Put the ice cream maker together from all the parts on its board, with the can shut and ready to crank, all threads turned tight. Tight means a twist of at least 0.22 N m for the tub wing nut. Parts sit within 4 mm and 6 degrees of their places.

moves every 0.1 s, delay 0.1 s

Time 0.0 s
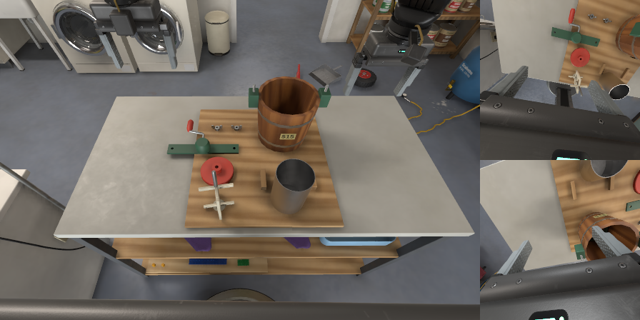C554 R577588366500600500400500501110e606505312 L448574371500600500600500499110e417495316

hold
B501500505
B503500519
L498500500 B505500536
R496500502 B506500551
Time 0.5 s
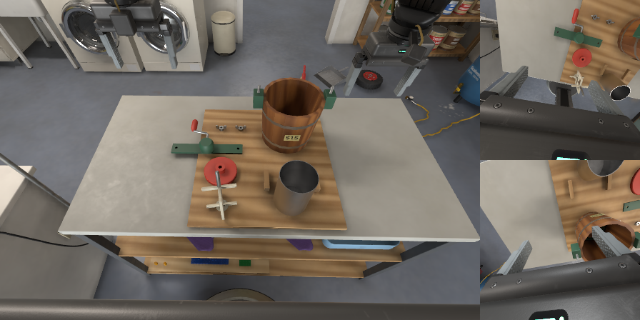C554 R577589366500600500400500501110e606505311 L448574371500600500600500499110e417495318

B508500560
L496501500 B509501564
B508501562
B507500553
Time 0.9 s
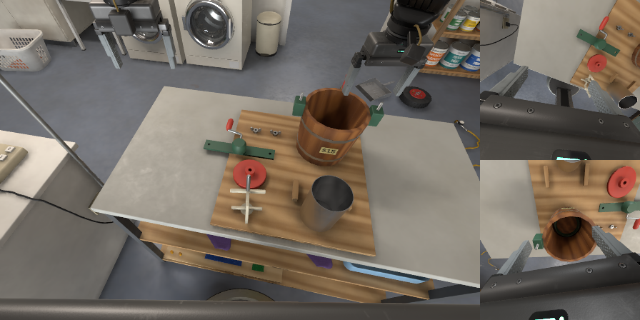C554 R577589366500600500400500501110e608505309 L448574371500600500600500499110e419495317

B506500539
L503499498 B503500523
R502500499 L503499499
R503500498 L503499499
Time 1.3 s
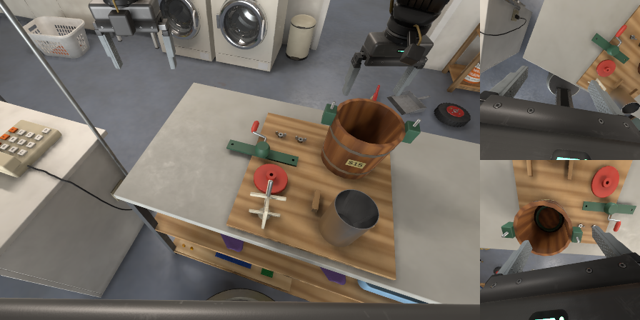C554 R577588366500600500400500501110e606505312 L448574370500600500600500499110e417495316

hold
hold
L499500501
hold
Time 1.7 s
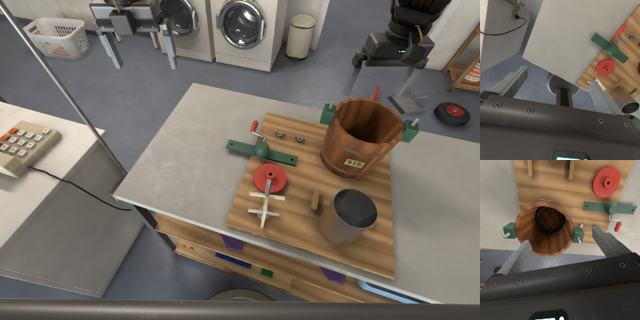C554 R577589366500600500400500501110e606505312 L448574371500600500600500499110e416495316

hold
hold
hold
hold
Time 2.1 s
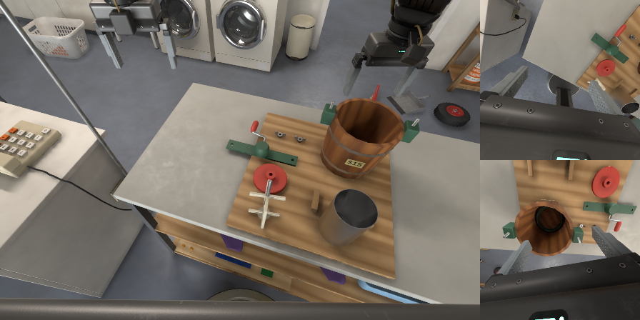C554 R577589366500600500400500501110e606505312 L448574371500600500600500499110e417495316

hold
R498507489498494500500
R497516476496488500500
R496522467494484499500
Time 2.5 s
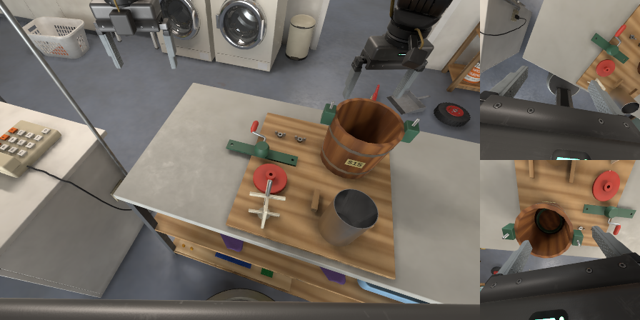C554 R577590363500600498400500496110e607505312 L448574371500600500600500499110e417495316

R496524464494483499500
R496524463493482499500
R496524463493481499500e503505501
R495524463493481498500
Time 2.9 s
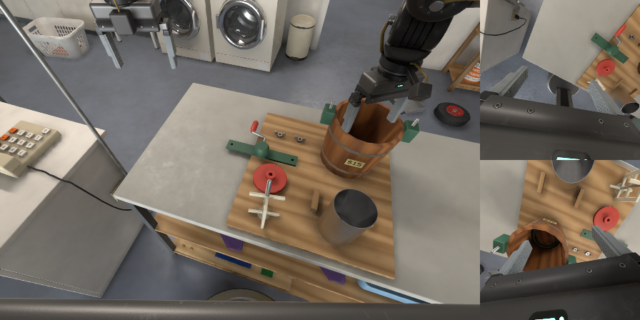C554 R575600348503599490404500471110e611509312 L448574371500600500600500499110e417495316

R495525462494481497500
R496525463494482497500
R497524464494482497500
R497524464494482496500
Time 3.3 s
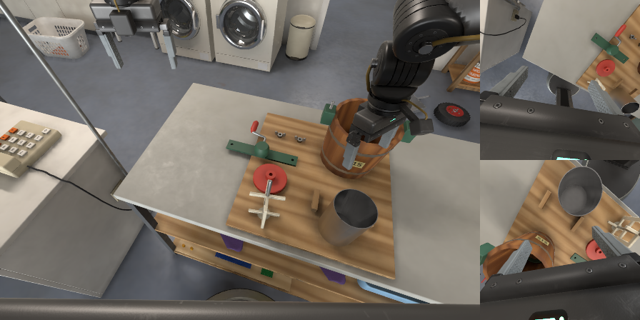C554 R574611333511598483415500447110e610512313 L448574371500600500600500499110e417495316

R497524464495482496500e486508511
R497524464495481496500e482510513
R497523465495482496500
R497519471496485496500
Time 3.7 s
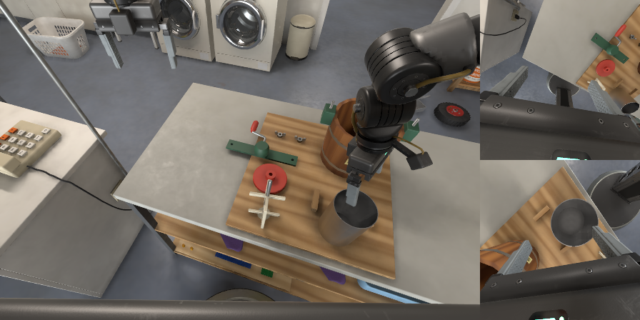C554 R572621318522596481433500426110e605516318 L448574371500600500600500499110e417495316

R498515477497488496500
R499508488
R499503495
hold
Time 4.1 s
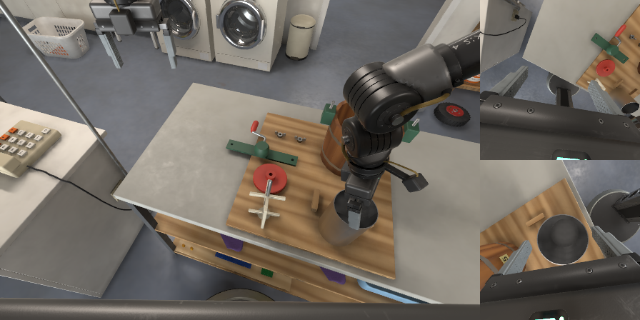C554 R572626311529594481443500418110e598521323 L448574371500600500600500499110e417495316

R500500500
hold
R501503500
R501508499500499500500
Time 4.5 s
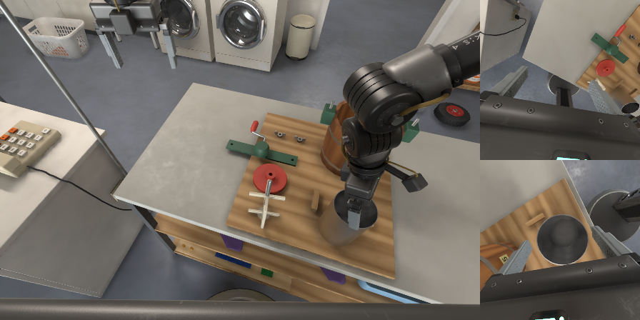C554 R572626311528594481443500418110e598521323 L448574371500600500600500499110e417495316

R501514499
R501520499
R500523500
R500523500
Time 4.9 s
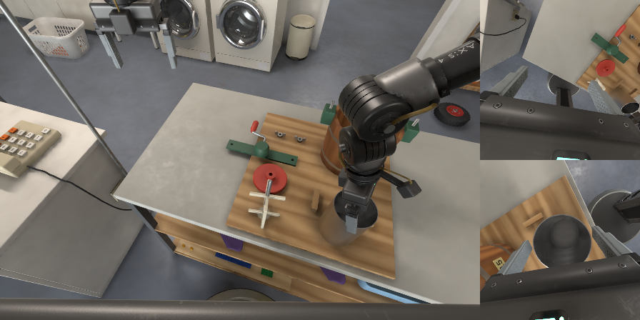C554 R572632310529594481444500417110e598526325 L448574371500600500600500499110e417495316

R500517500
R500508500
hold
hold
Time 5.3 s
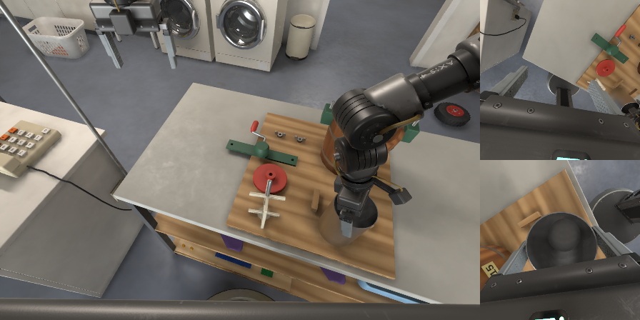C554 R572638310529594481444500417110e597532326 L448574371500600500600500499110e417495316

R500500500500500500460
R500500500500500500460
R500500500500500500460
R500500500500500500460
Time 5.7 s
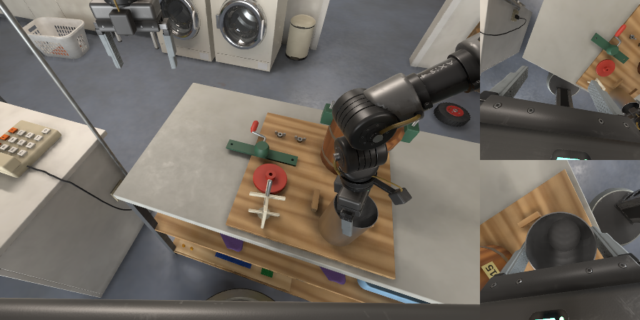C554 R572638310528594481444500417103e597532326 L448574371500600500600500499110e417495316

R500500500500500500490
R500500500500500500490
R500500500500500500490
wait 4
R501485501500499500500
R501469503500497500500e503470493
R503457509500488500500e501459489
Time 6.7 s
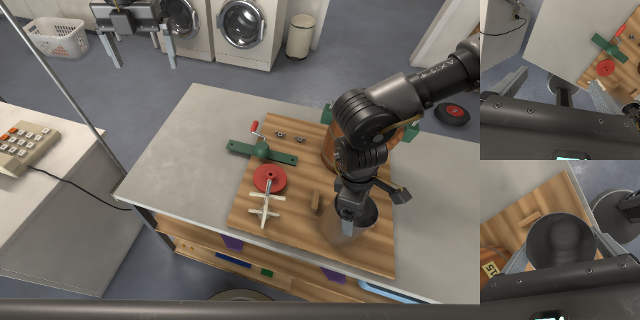C554 R572636310529594481444500417103e597530326 L448574371500600500600500499110e417495316

R505453513500479500500e499456486
R506451517500474500500
R506451518500473500500
R506452518500473500500
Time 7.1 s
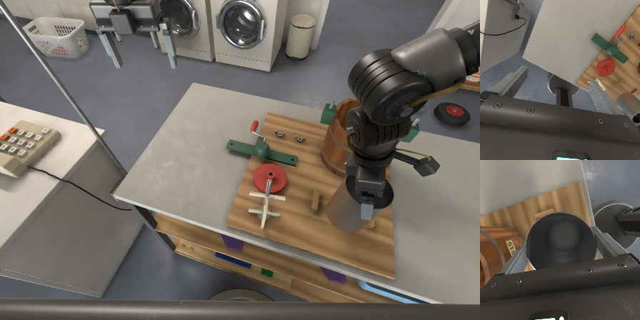C554 R574618315532594488466500406103e598513320 L448574371500600500600500499110e417495316

R506452519501473500500
R507454520501473499500e507465475
R507457522500473499500e505463472
R509464526500474499500e504469473
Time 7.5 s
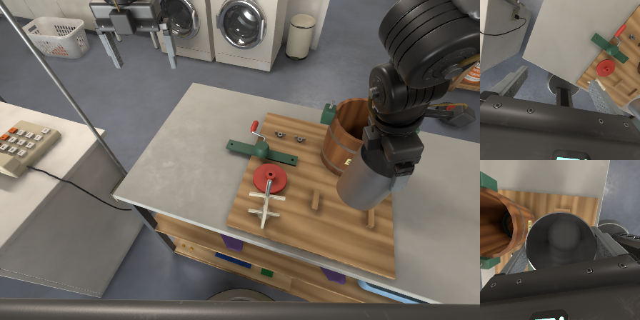C554 R576599323534594502505500400103e601498310 L448574371500600500600500499110e417495316

R510471532501473500500e509479477
R512480537501473500500e514492485
R514487541501473500500e516502492
R514494544500473500500e520512498
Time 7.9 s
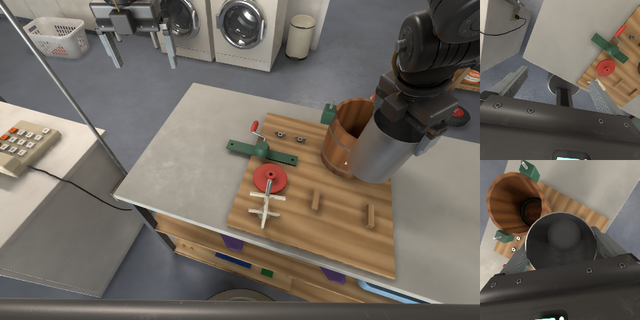C554 R581587336531594514542500409103e605489302 L448574371500600500600500499110e417495316

R515498547500473500500
R515502549501474500500
R515502550501474500500
R515503549501473500500e517525506
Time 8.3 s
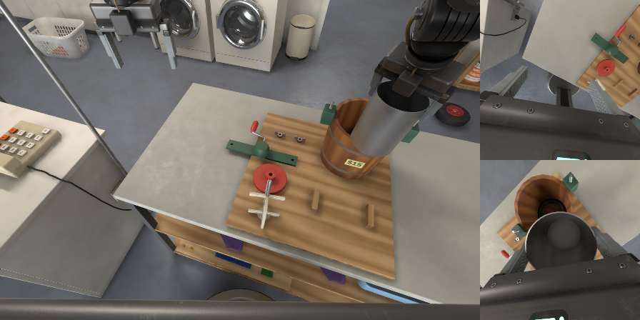C554 R587586355523594524573500431103e612495301 L448574371500600500600500499110e416495316

R515502548501473500500e518529507
R513503540501478500500e513526507
R510501530501484500500e508519506
R505500516501491500500
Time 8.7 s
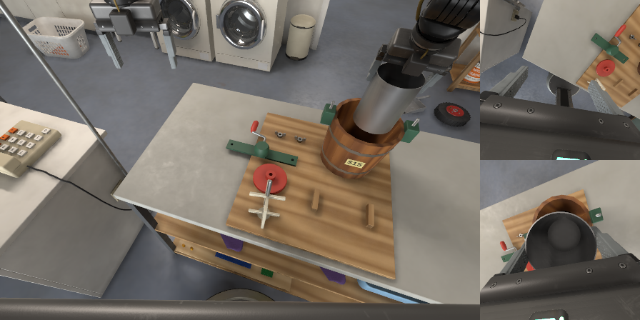C554 R593587374513594531592500461103e617505304 L448574371500600500600500499110e416495316

R500499505
hold
hold
hold
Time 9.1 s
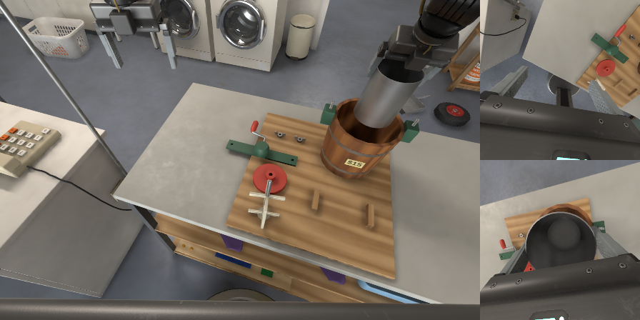C554 R594587378511594533595500469103e619508305 L448574371500600500600500499110e417495316

R500513500
R499527500
R499541500
R499548500e507535511
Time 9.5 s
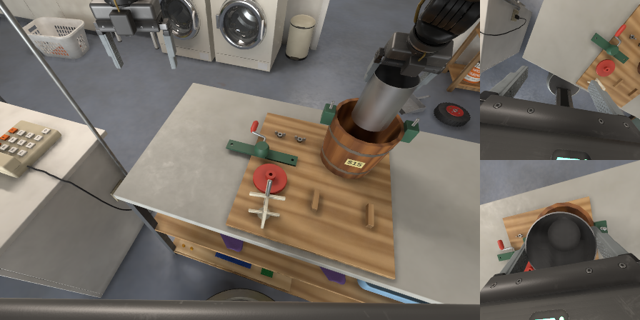C554 R594592378511594533595500469103e619510307 L448574371500600500600500499110e417495316

R500552499e506539512
R500552499e503534510
R499549499
R499544499e502533507
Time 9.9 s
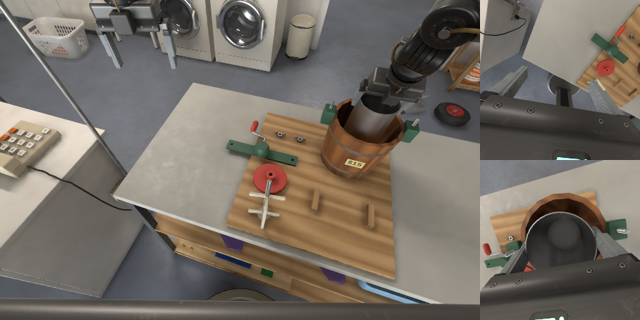C554 R594613378511594533595500469103e621524311 L448574371500600500600500499110e416495316

R499535499e503531505
R499527499e501523504
R499520499e499513503
R500517499
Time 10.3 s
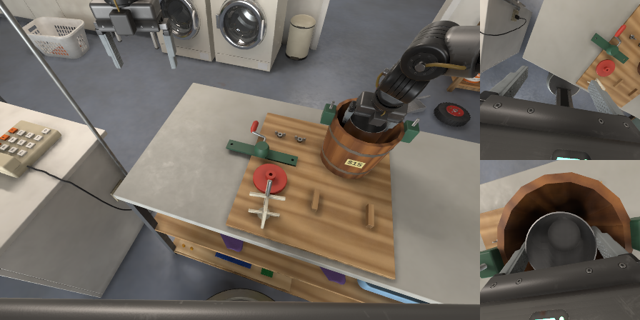C554 R593629378511594533595500469103e621536313 L448574371500600500600500499110e416495316

R500512499
R500508500
R500504499
hold
